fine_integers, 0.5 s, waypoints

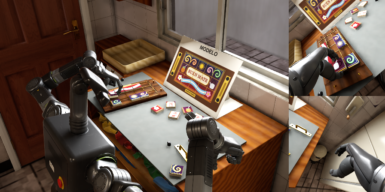R 412 -380 1035, 0 0 -100, 98 -20 0, 58, tips 15 10 125, 24 83 125, 7 83 126, -10 40 66, -22 39 60. L 391 387 943, -14 -11 -98, -97 21 12, 43, tips 15 -17 124, 23 -75 126, 6 -75 125, -10 -43 56, -22 -42 51. Base. Camera -189 -882 1811, 44 72 -54, 83 -56 -7
41158,-38005,103547,-24331,-19860,-34,5803,1456,1008,12459,2358,8303,12545,677,8318,12559,-989,4019,6587,-2157,3862,5977,39084,38696,94334,18665,-23002,-142,4343,1521,-1684,12446,2343,-7521,12560,561,-7533,12537,-1006,-4342,5571,-2190,-4175,5099,0,0,0

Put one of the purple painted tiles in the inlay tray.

41150,-38004,103551,-24324,-19854,-39,5821,1462,1016,12460,2357,8320,12546,676,8385,12561,-994,4015,6578,-2135,3858,5982,39175,38749,92921,18815,-22984,-102,2858,1645,-2986,12242,2364,-6827,12463,623,-6875,12339,-1018,-4371,5550,-2124,-4096,5167,-2,15,0
